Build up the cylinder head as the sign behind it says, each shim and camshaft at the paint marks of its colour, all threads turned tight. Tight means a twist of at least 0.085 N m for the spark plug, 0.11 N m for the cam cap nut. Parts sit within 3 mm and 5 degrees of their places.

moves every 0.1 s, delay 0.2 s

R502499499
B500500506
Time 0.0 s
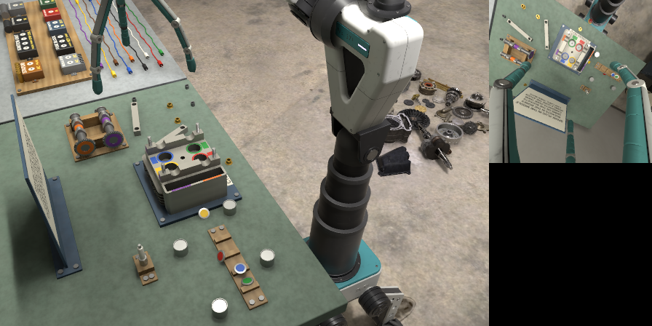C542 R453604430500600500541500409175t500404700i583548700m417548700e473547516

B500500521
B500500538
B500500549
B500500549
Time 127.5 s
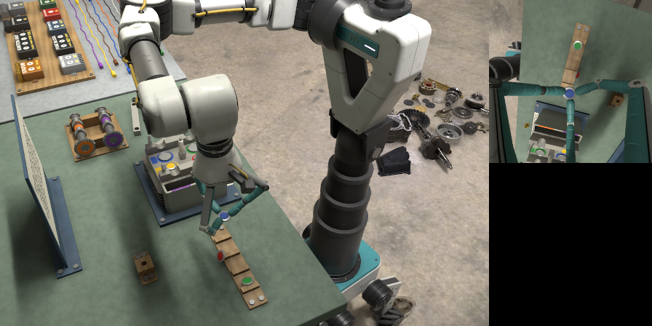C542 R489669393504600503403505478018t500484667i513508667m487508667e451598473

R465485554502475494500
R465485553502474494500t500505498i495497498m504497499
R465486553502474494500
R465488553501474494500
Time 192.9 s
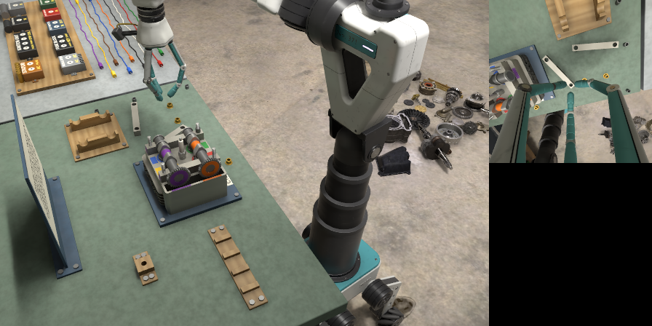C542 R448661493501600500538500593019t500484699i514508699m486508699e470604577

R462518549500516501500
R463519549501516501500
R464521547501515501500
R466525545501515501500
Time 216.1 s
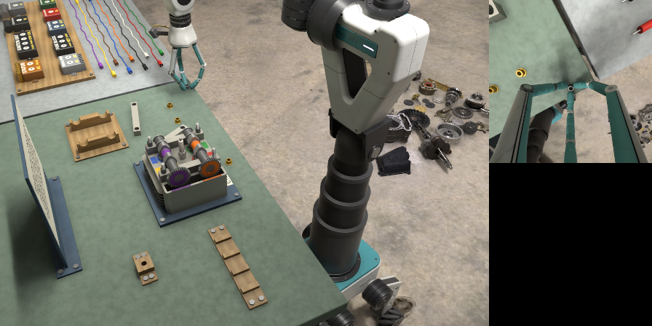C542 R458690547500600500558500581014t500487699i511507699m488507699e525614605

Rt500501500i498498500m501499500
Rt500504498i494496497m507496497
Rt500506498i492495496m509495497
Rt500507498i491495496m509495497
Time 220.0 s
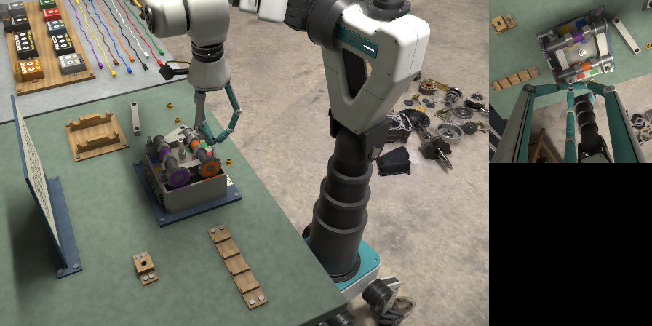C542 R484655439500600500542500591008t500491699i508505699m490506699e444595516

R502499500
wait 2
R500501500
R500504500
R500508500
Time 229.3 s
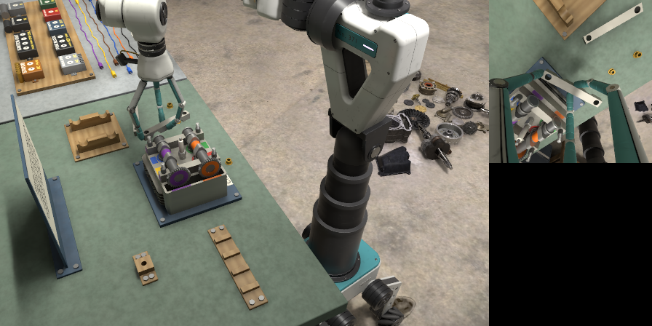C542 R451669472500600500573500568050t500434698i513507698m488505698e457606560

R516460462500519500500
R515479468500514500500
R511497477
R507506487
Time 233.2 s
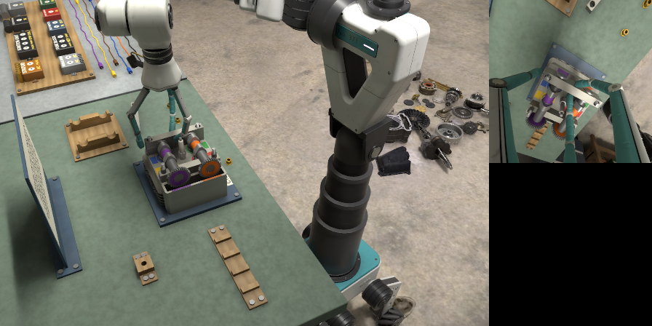C542 R458665454502600501590498544065t500423698i518510697m482508697e448603541

Rt500510504i499500502m500501503
Rt500509503i497499502m503500502
Rt500505501
hold
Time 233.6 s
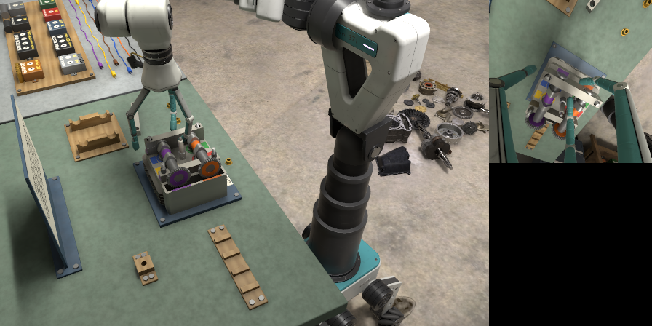C542 R458665454502600501590498544077t500418698i524513699m477513699e448603540

Rt500501500
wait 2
R501485500
R499471502500499500500e502489504
R492461512500494501500e506485515
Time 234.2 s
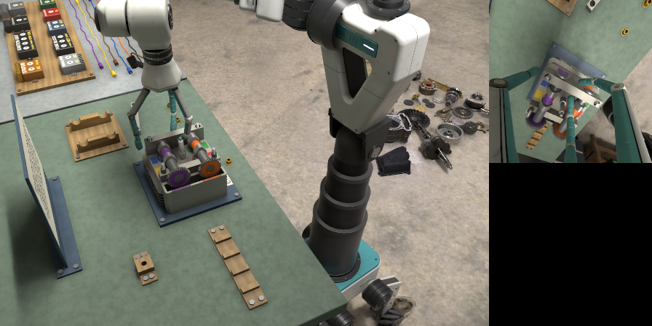C542 R458665454502600501590498544071t500424699i522513699m479513699e448603540

R484462525500488501500
R475478538499478500500
R470497546499469500500
R468514550500462500500
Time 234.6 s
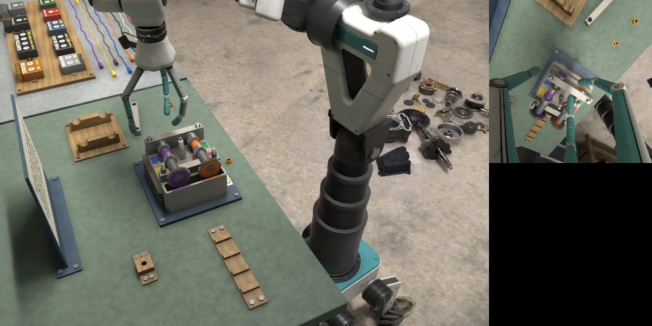C542 R455653459501600501586498551071t500424699i522513699m479513699e449599543

R468522551500459500500
R468526550500459501500
R469527549499459501500
R469528549499459501500
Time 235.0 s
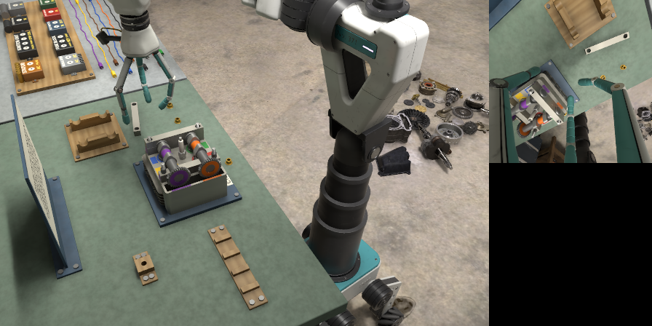C542 R445657474502600501561499579071t500424699i522513699m479513699e456603559

R469529548500458501500
R471532546500459501500
R474535542500461501500
R481536532500470501500
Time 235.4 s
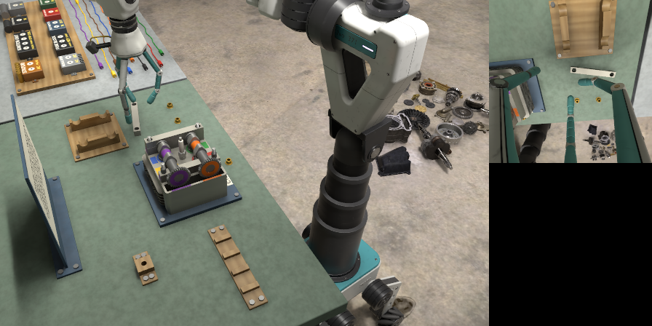C542 R432668493501600500512500599071t500424699i522513699m479513699e465607572

R488534521500481501500
R494523510500490501500
R498511504
hold
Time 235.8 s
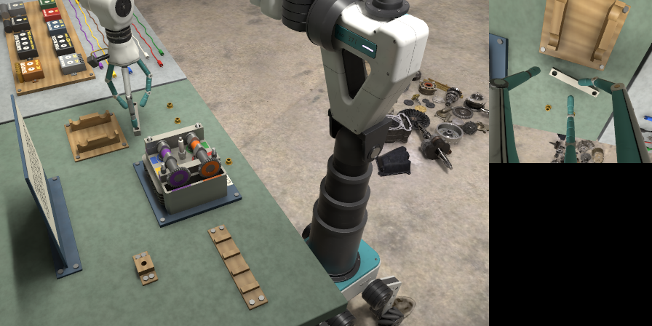C542 R426680503501600500479500598071t500424699i522513699m479513699e471610579

hold
hold
R502501499
R502504499
R502510500
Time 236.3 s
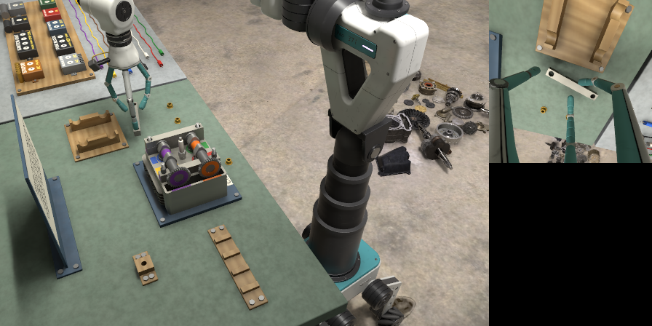C542 R425682504500600500477500597071t500424699i522513699m479513699e472610579

R502515500
R502516500
R502514500
R501509499
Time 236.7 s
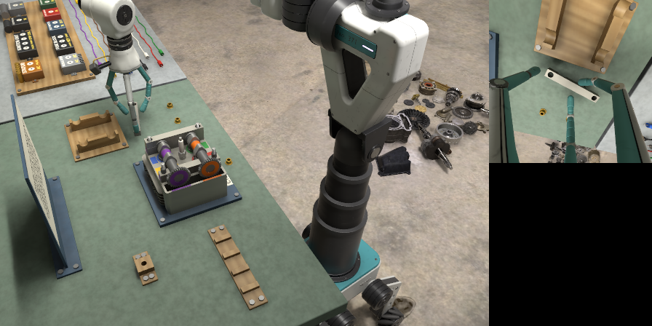C542 R425685504500600500477500597071t500424699i522513699m479513699e472611579

hold
R501500499500500500500
R502499500
hold
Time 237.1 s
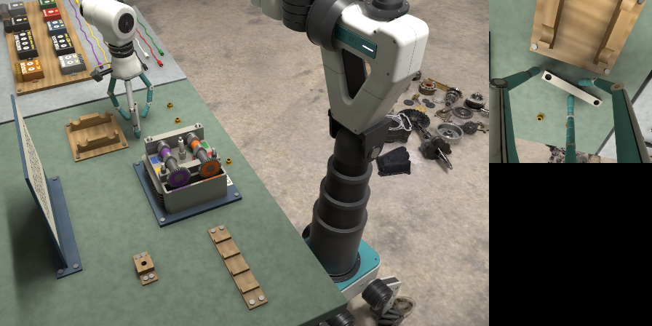C542 R425689504500600500477500597071t500424699i522513699m479513699e472611579

hold
Rt500509500i485491497m515491497
Ri483490495m516490495
Ri484491495m516490495
Rt500503500i482491493m517491493
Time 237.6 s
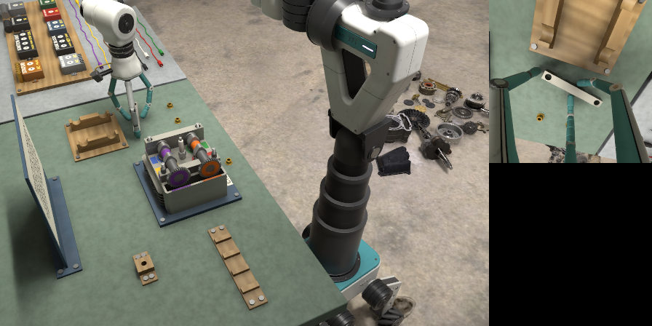C542 R425689504500600500477500597057t500429700i515508698m486508698e472611579

Rt500505500i481492493m518493493
Rt500508500i482494493
Rt500512501m518496494
Rt500514501
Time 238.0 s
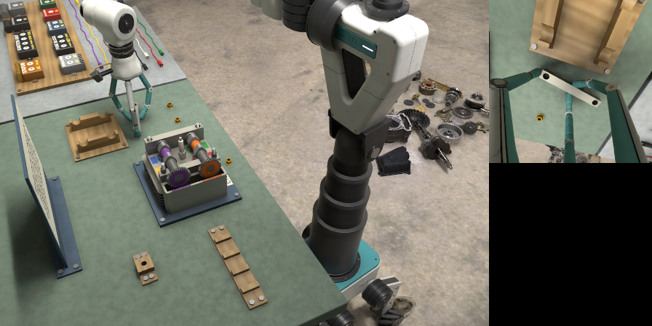C542 R425689504500600500477500597052t500430699i513504697m487504697e472611579

Rt500516501m518494493
hold
hold
R502485498
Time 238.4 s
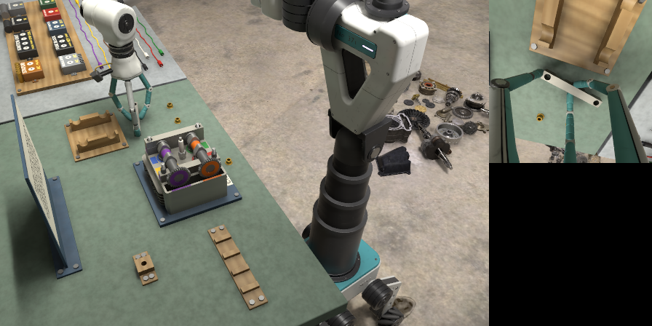C542 R425689504500600500477500597051t500433699i513506698m487506698e472611579

R504470495500501500500
R509455487500507500500
R515448477500513500500e489491490
R522450466501521500500e483489483
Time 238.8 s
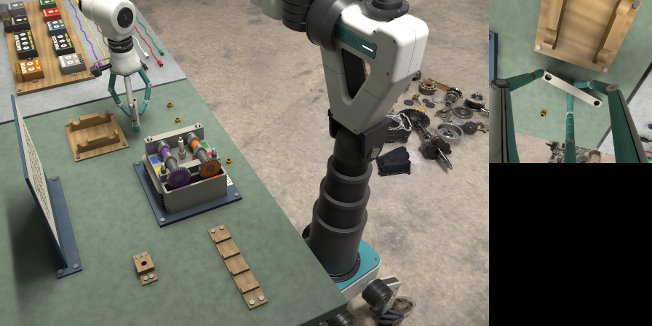C542 R426684503500600500478500598050t500434699i513507698m487506698e472611579

R527455457501526500500
R531463451501528500500
R533469448500529500500
R535473446500530500500
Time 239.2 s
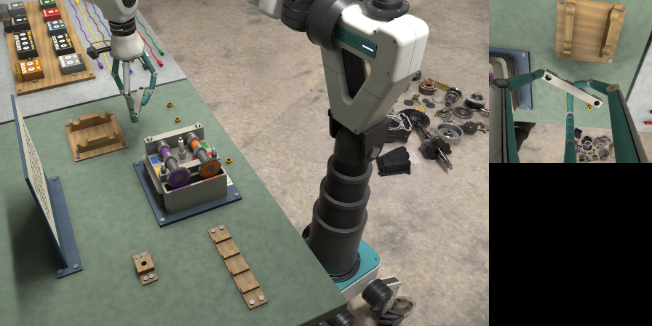C542 R433668491500600500502500600050t500435699i513507698m487506698e467608574

R535474445500531500500
R536475445500531500500e475486455
R535475445500530500500e477483453
R536475445500530500500
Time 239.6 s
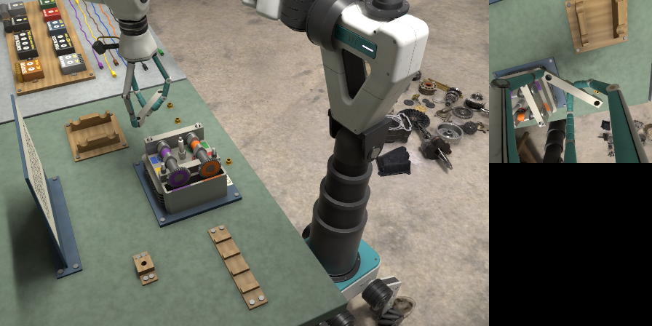C542 R444659473500600500536500593049t500435699i513507698m487506698e457604560

R536476445500530500500
R535476445500531500500
R535478445500531500500
R536487446500530500500
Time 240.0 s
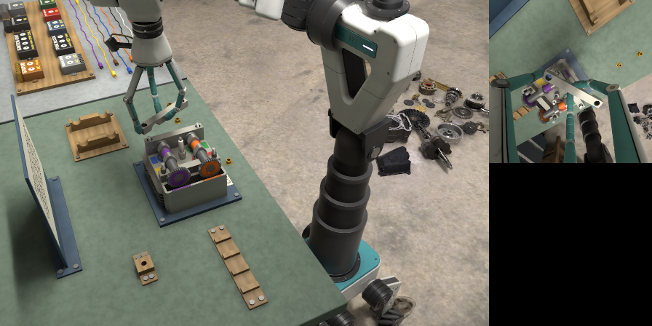C542 R455651454500600501566500575049t500435699i513507698m487506698e449598542

R534498448499528500500e495487448
R526513461499520500500
R517522476499511500500
R508520489
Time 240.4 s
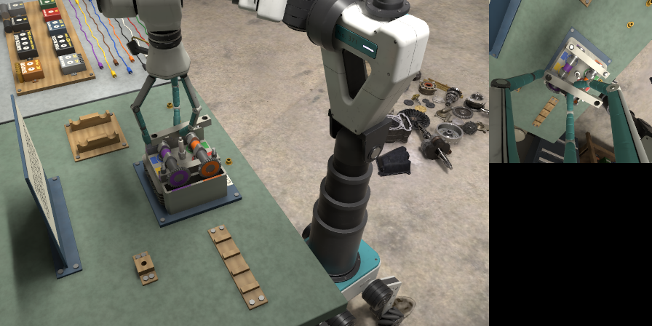C542 R466648436500600501587500548049t500435699i513507698m487506698e445592521

hold
R502503499
hold
hold
